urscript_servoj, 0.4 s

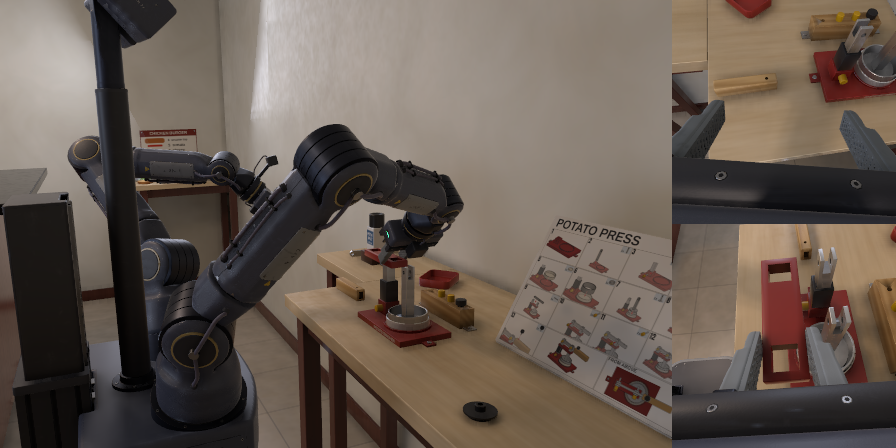R joints 18 32 36 89 13 58 97, 495 -34 193, 0 76 -64, 100 0 0, 38. L joints -48 -34 -36 131 127 -37 20, 386 267 219, 75 -16 -65, -21 -98 0, 101. Torso joints 521. Base. Camera -74 -1075 500, 38 90 -20, 92 -39 -2
servoj([0.3139, 0.5616, 0.6356, 1.5531, 0.2187, 1.0067, 1.6913]) # right
rq_move(168) # right
servoj([-0.8308, -0.5895, -0.6209, 2.2939, 2.2178, -0.6499, 0.3422]) # left
rq_move(20) # left
set_torso([0.521])
set_base([0.000, 0.000, 0.0000])

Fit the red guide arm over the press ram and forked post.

servoj([0.2321, 0.6396, 0.6061, 1.4535, 0.1875, 1.0064, 1.7364]) # right
rq_move(255) # right
servoj([-0.8321, -0.5874, -0.6237, 2.2930, 2.2180, -0.6481, 0.3416]) # left
set_base([0.000, 0.000, 0.0001])
